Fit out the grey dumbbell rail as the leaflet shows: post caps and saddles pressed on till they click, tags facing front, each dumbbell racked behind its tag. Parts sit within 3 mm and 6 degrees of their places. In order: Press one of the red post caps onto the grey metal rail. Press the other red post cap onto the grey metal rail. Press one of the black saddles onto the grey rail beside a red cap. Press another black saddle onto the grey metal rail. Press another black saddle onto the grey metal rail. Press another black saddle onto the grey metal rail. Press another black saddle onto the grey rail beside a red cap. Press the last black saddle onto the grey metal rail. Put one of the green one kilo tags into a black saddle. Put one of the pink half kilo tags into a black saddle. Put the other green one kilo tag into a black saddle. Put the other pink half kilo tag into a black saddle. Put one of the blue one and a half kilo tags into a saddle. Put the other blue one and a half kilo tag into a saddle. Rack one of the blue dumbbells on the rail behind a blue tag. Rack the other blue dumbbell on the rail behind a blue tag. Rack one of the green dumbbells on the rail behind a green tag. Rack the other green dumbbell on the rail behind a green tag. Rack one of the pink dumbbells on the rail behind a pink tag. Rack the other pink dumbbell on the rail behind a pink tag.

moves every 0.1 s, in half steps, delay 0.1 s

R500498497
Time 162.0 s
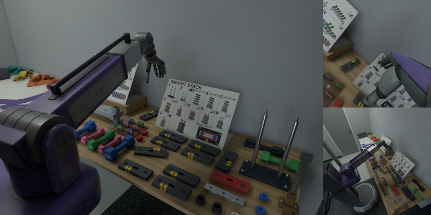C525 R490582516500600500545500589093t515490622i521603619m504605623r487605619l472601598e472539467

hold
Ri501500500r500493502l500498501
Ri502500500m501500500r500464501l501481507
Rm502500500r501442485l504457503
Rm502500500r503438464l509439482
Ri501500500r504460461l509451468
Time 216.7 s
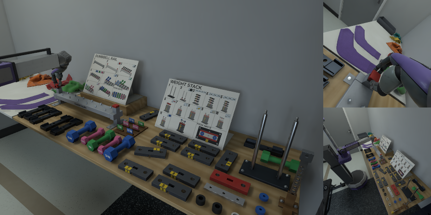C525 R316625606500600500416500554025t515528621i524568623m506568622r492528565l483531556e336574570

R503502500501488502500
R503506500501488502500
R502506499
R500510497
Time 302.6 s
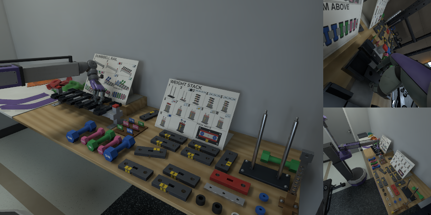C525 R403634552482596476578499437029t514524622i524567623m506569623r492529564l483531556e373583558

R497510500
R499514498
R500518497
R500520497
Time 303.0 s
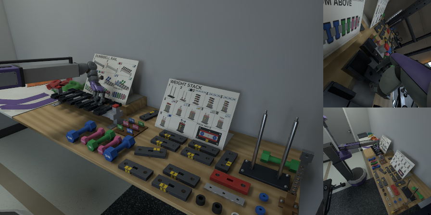C525 R403636552482596476578499437029t514524622i524567623m506569623r492529564l483531556e372585558

R500522497
R500524497t503523493m500486495
R499524498t504524492m500487495
R499522498
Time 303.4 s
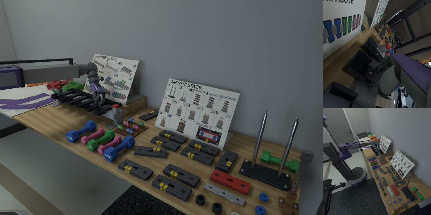C525 R403637552483596476578498437028t513524622i523566623m506568623r492529564l483531556e373586559

R499512498500500503500
R499502498
R499494498
R499490498
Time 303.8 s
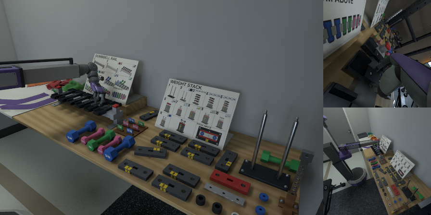C525 R403637552482595476578499437029t514524622i523567623m506569622r492529564l483531556e373586559

R499490498
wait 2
R499496498t501513497i499493499m499493498
R499498498t499500500i499500500m499500500r500500501
Rt500499500i500501500m500501500r500500499
R499500498r500500499
Rt500499500i500501500m501500500r500500499
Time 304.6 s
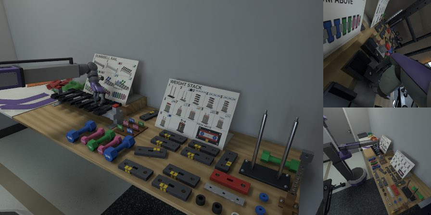C525 R403637552482595476578499437033t515522622i524569623m506571623r492529564l483531556e373585558

Ri500501500m500501500r500500501
Rt500495500i500505500m500505500l500500501
Rt500493500i500509500m500509500r500500503l500500506
Rt500495500r499501509l500500509
Rm500504500l500500510
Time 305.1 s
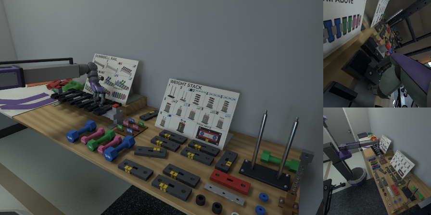C525 R403637552482595476578499437044t515517622i524575623m507577623r492529567l483531559e373586558

Ri500502500r499501505l500500504
Rr500501503l500500502
Rr500501503l500501502
hold
Rr500501503l500501505
R499494498t501503500i500498500m499496500
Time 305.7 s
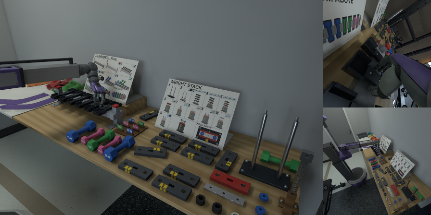C525 R403637552482595476578499437048t514516622i524579623m507580623r492531577l482532567e373586558

R500486497t501507500i500494500m499492500
R505468496502494499500t500510500i500491500m500489500
R513448497505486496500t500509500i500489500m500489500
R522432495509474495500t500509500m500494500
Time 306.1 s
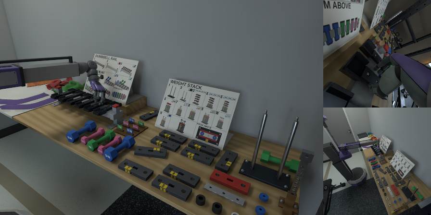C525 R404633552483596476579499439033t515523622i524572623m506571623r492531579l482532570e373583558

R532428492512462493500t500503500i500494500m500495500
R542436492516452492500t500504500
R549452491519444492500t500502499i500496499m500497499
R554470490521440494500t501510497i499494499m500494498r500499497l500500498
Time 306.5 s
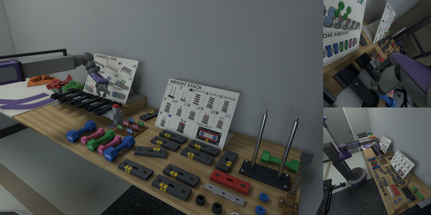C525 R411620551493598482593500463020t515529622i524565623m506564623r492531579l482532570e371571549

R554486490522440495500t500501500i500501500m500500499r500500499l500501500
R548494489522446498500i500502500m500502500
R541498490518454500500m500503501
R531498493513466500500i500501500l500500501
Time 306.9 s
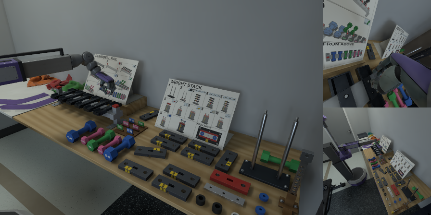C525 R422617550500600494600501502017t515532622i524563623m506564622r492531578l482533570e375567532

R522500495510478500500
R510500497507488499500
hold
R500498497
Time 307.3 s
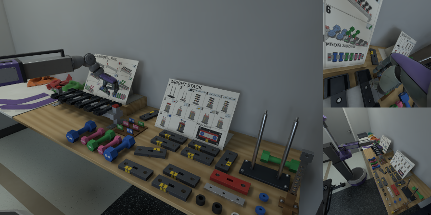C525 R425617549500600500599500516018t515531622i524564623m506564623r492531578l482532570e380567524

hold
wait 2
B497492500
B492478500
B487463500
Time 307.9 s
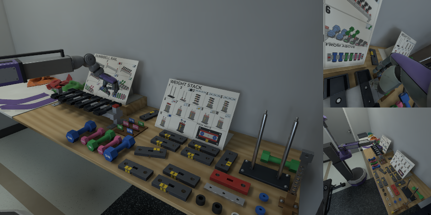C525 R426617549500600500599500516018t515531622i524564623m506564623r492531578l482532570e381568523

B483453500
B480447500
B480447501
B483452501
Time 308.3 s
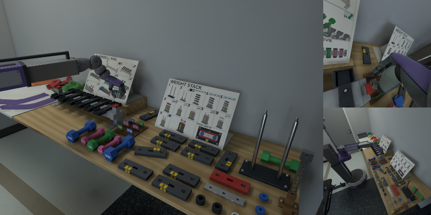C525 R439617535500600500599500516018t515531622i524564623m506564623r492531578l482532570e394568509

B487464500
B492478500
hold
hold
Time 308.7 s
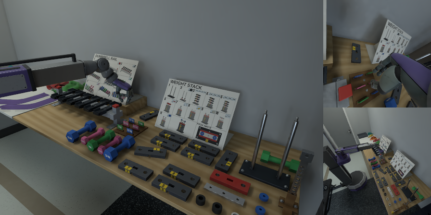C525 R451617522500600500599500516018t515531622i524564623m506564623r492531578l482532570e405568497

hold
hold
hold
hold
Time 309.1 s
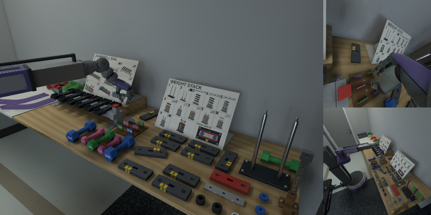C525 R450617523500600500599500516018t515531622i524564623m506564623r492531578l482532570e405568497

hold
R504498499500494500500
R512498498500488500500
R523504497500476500500
R533512496500464500500
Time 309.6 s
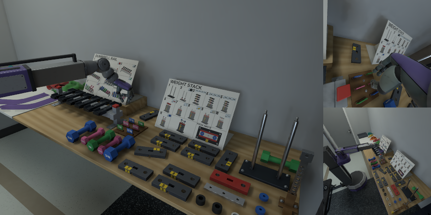C525 R452617523500600500598500520018t515531622i524564623m506564623r492531578l482532570e406568496

R546530493500450500500
R556550493502442499500
R562572491503436500500
R561584492503436500500
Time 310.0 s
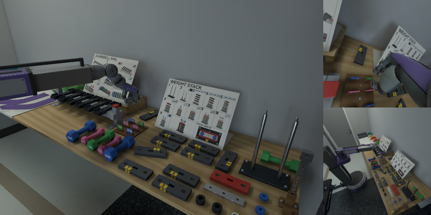C525 R460623522500600499586500550018t515531622i524564623m506564623r492531578l482532570e418573490

R553584493502444499500
R543574496502454499500
R527552496502470499500
R517534496501482502500
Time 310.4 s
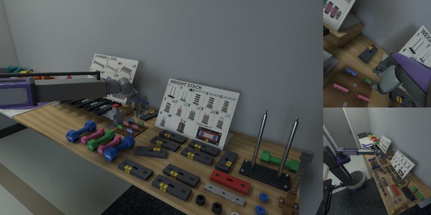C525 R471640521500600500560500580018t515531622i524564623m506564623r492531578l482532570e436587484

R507514496500490500500
hold
R499498498
hold
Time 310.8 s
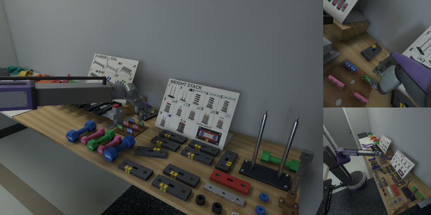C525 R474645521500600500553500585018t515531622i524564623m506564623r492531578l482532570e440591483

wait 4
R493504498t500504500i500497500m500496500
R490512498t500506500i500496499m500495500
R492520499i500496499m500495500
R497524500t500505500i500497500m500495500
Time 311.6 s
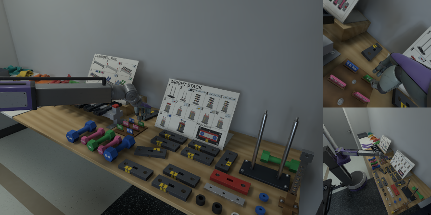C525 R473646521500600500553500585013t515534622i524562623m506561623r492531578l482532570e440592482

R499522498t500504500i500499500m500495500
R499516498t500504500m500495500
Rt500504500i500498500m500495500
Rt500500499i500496499m500499500
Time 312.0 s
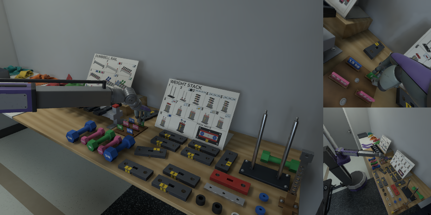C525 R472651521500600500553500585004t515539622i524560622m506556623r492531578l482532570e439596482

Rt500499499i500496499
Ri500496499
Ri500497499
Ri500497499
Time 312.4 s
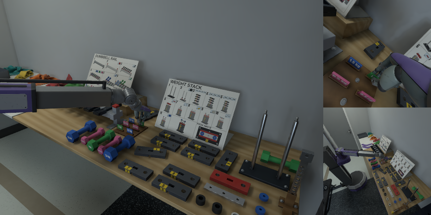C525 R472651521500600500553500585003t515537622i524556621m506555623r492531578l482532570e439597483

Rt500503499i500501500m500498499
Rt501508498i499499500m500495498r500499498l501500499
Rt501512496i499497499m499493497r500499496l501499496
Ri499495498l502499496
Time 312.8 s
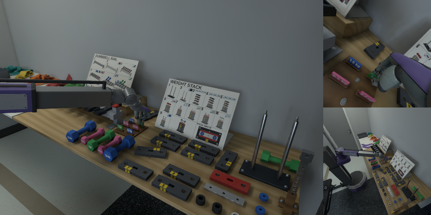C525 R472651521500600500553500585002t515538622i524555621m506554623r492531578l482532570e439597483

Rt501511496i499494498r500499496l502499496
Rr500499496l502500496
Ri499495499r500499496l501499496
Rr500499496l501499496
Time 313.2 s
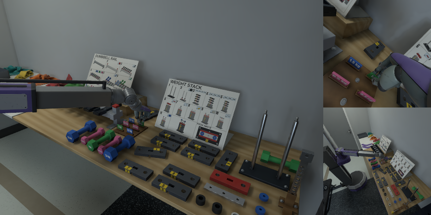C525 R472651521500600500553500585000t515539622i524554621m506553623r492530574l483531565e439597483

Rr500499496l500499496
hold
Rr500499496l500500498
R499494498r500499496l500501498
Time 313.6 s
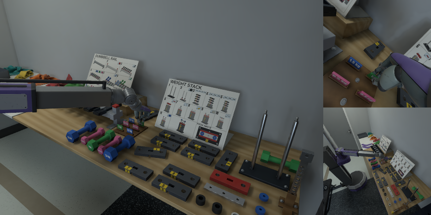C525 R472651521500600500553500585000t515539622i523554621m506553623r492529569l483530559e439597483

R499488498
R499482498
R499478498r500500497
R500474500
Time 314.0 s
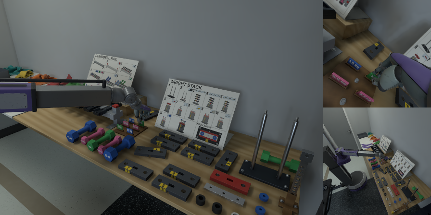C525 R472649521500600500553500585000t515539622i523554621m506553623r492528566l483531557e439595482

R500470500
R497456500
R492440499
R477420503
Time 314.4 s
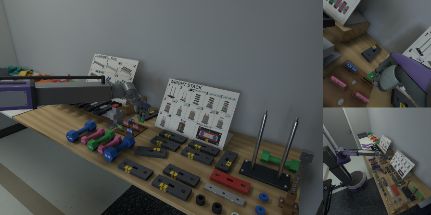C525 R472642521500600500553500585000t515539622i523554621m506553623r492528565l483531557e439590482

R459410507
R433408513499500498500
R411416518
R388432521499500498500
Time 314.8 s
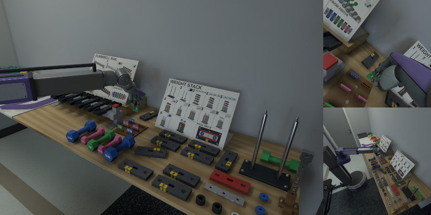C525 R463625523501600499553500585000t515539622i523554621m506553623r492528565l483531557e431576484

R377450526497500497500
R369472526
R369486526499500498500
R369496526499500498500
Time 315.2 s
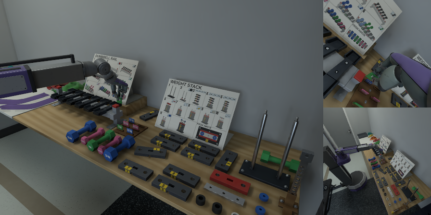C525 R438616528503600498553500585000t515539622i523554621m506553623r492528565l483531557e408567487

R371498528497498497500
R371498528497498497500
R369500526
R369506526499500498500
